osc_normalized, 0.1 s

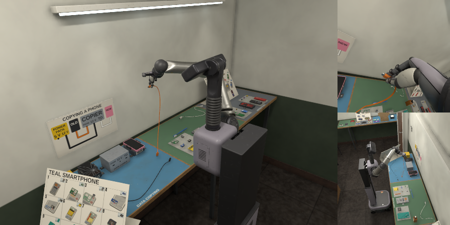R 527 -73 488, 30 -1 -95, 81 -53 26, 2, tips 12 32 105, 20 45 106, 6 48 105, -8 36 47. Base. Camera -425 749 917, 63 -64 -44, -72 -69 -5

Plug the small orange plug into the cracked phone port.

[0.000, 0.000, 0.000, 0.000, 0.000, 0.000, 1.00, 0.000, 0.000, 0.000, 0.000, 0.000, 0.000, 0.000, 0.000, 0.000, 0.000, 0.000, 0.000, 0.020, 0.185, 0.000]
